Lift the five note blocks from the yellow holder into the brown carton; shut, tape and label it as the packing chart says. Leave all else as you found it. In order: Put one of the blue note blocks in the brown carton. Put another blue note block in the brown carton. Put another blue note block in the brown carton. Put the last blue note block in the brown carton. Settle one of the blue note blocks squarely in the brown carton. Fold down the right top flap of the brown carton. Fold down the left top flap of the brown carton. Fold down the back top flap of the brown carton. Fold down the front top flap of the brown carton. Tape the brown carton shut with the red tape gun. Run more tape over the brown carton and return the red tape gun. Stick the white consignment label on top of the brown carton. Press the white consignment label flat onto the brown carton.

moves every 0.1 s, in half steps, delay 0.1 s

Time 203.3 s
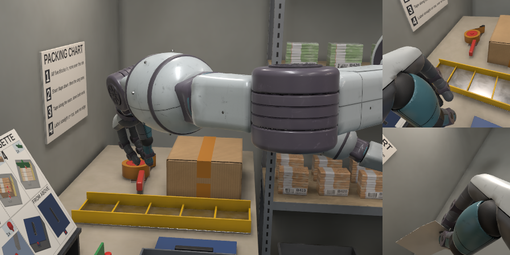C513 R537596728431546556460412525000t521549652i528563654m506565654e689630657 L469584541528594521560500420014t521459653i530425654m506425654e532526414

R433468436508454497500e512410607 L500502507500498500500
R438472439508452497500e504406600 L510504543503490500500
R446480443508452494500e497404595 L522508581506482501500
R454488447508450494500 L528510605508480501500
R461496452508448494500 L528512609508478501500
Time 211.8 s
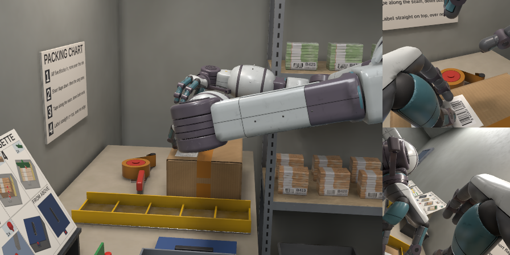C513 R492582679456568441480429433060t521518653i530598654m506598655e623573704 L495614668499584555596516478014t521459653i530425654m506425655e502559518

R489462499498506501500 L504496538t500503500i500496501m500490503e506498531
R494484499 L503460513t500507500i500493500m500486502e495478506
L496430478t500510500i500490500m500484501e485460474
L491418446t500511500i500489500m500493498e480452445
L490430422t500511500i500489501m500496498e480458425
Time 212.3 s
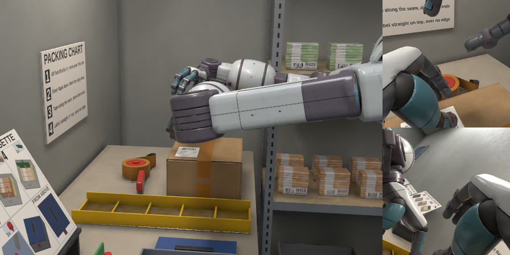C513 R490575680453567442479428434060t521518653i530598654m506598655e624571705 L495605671499584555596515478035t521468653i530416654m506408657e502555522

L491438409i500492500m500499498e483462412
L489440407e487460407
L491440409e491460406
L489442407e494460404
L488442406e499460403
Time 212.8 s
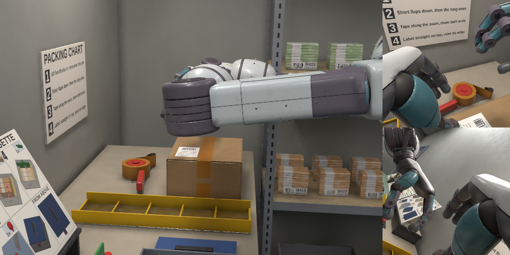C513 R490575679454567442479428434060t521518653i530598654m506598655e624571705 L493588648499583556596515479049t521477653i530407655m506407655e498545500

L490454425e502468423
L497476460
hold
hold
hold
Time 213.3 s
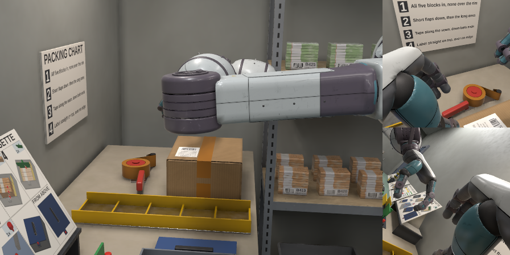C513 R490575678454567442479428434060t521518653i530598654m506598655e624571705 L491580635499583555596515478050t521477653i530407655m506407655e498539485

hold
hold
R502502496 L502502496
L500504497
hold
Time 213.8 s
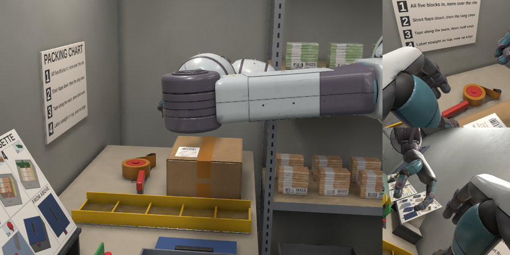C513 R490575678454567442479428434060t521518653i530598654m506598655e624571705 L492580635500583555596515478050t521477653i530407655m506407655e498539485

hold
R500502500
hold
hold
hold
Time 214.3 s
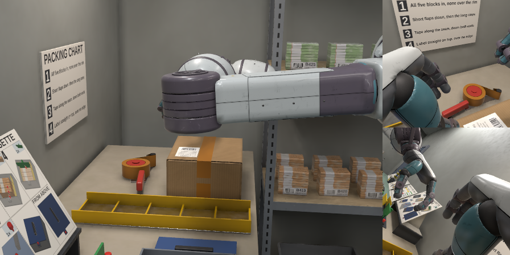C513 R490575679454567442479428434060t521518653i530598654m506598655e625571705 L491580635500584555596515478050t521477653i530407655m506407655e498539485

hold
hold
hold
hold
hold
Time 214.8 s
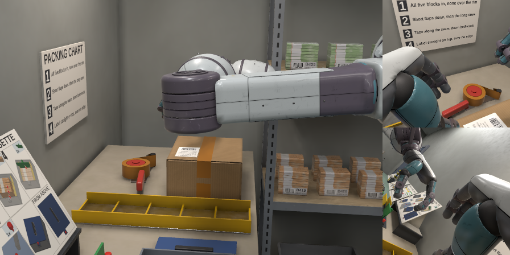C513 R490575679454567442479428434060t521518653i530598654m506598655e625571705 L491580635500584555596515478050t521477653i530407655m506407655e498539485

done
